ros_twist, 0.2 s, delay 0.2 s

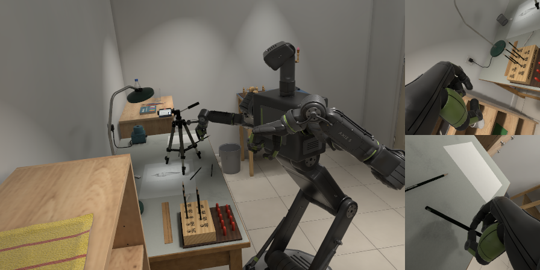R 45 -780 65, -4 6 -100, -15 -99 -6, 0, tips 18 37 106, 19 53 108, 7 45 63, -10 43 56, -22 41 51. L 389 272 418, 34 -12 -93, -40 88 -26, 10, tips 18 -29 106, 18 -64 108, 7 -44 74, -10 -40 66, -21 -39 60. Base. Camera 952 1002 837, -43 -83 -34, -87 49 -8

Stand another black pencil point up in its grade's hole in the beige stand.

right_twist: {linear: {x: -0.007, y: 0.073, z: 0.047}, angular: {x: 0.07, y: 0.02, z: 1.30}}
right_gripper: {position: 0.000}
right_thumb: {thumb_x: 0.000, thumb_y: 0.000, thumb_z: 0.000}
right_index: {index_x: 0.000, index_y: 0.000, index_z: 0.000}
right_middle: {middle_x: 0.000, middle_y: 0.000, middle_z: 0.000}
right_ring: {ring_x: 0.000, ring_y: 0.000, ring_z: 0.000}
right_little: {little_x: 0.000, little_y: 0.000, little_z: 0.000}
left_twist: {linear: {x: 0.000, y: 0.000, z: 0.000}, angular: {x: 0.00, y: 0.00, z: 0.00}}
left_gripper: {position: 0.010}
left_thumb: {thumb_x: 0.000, thumb_y: 0.000, thumb_z: 0.000}
left_index: {index_x: 0.000, index_y: 0.000, index_z: 0.000}
left_middle: {middle_x: 0.000, middle_y: 0.000, middle_z: 0.000}
left_ring: {ring_x: 0.000, ring_y: 0.000, ring_z: 0.000}
left_little: {little_x: 0.000, little_y: 0.000, little_z: 0.000}
cmd_vel: {linear: {x: 0.000, y: 0.000}, angular: {z: 0.00}}
